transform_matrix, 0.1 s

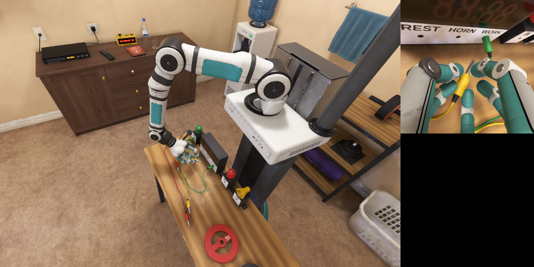R 286 -122 71, -63 43 -64, 70 68 -23, 27, tips 0 -21 147, 20 -6 147, 12 17 147, -12 18 147, -21 -8 147. Base. Camera 555 425 931, -32 -60 -73, -91 41 6
matrix: -0.337 0.697 -0.633 0.286 0.597 0.678 0.430 -0.122 0.729 -0.233 -0.644 0.071; gripper: 0.027; thumb: 0.000 -0.021 0.147; index: 0.020 -0.006 0.147; middle: 0.012 0.017 0.147; ring: -0.012 0.018 0.147; little: -0.021 -0.008 0.147
base: 0.000 0.000 0.000

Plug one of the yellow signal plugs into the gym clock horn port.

matrix: -0.424 0.583 -0.693 0.282 0.537 0.778 0.326 -0.116 0.729 -0.233 -0.643 0.069; gripper: 0.025; index: 0.021 -0.007 0.147; middle: 0.012 0.018 0.147; ring: -0.012 0.013 0.146; little: -0.019 -0.003 0.145
